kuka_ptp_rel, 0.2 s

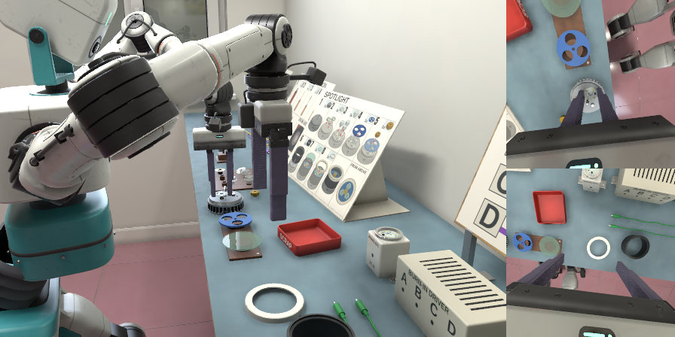R joints 147 62 -124 109 -61 100 -127, 379 -326 971, 0 0 -100, -20 -98 0, 128. L joints 132 13 -130 102 -50 60 139, 420 67 837, 0 0 -100, -97 25 0, 31. Torso joints 217. Base. Camera 103 -953 1243, 35 88 -31, 93 -38 -2

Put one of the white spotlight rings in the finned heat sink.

L: PTP_REL {A1 -0.70, A2 -0.27, A3 -0.58, A4 0.33, A5 -0.70, A6 -1.12, A7 0.41}
L: GRIP(25.0)
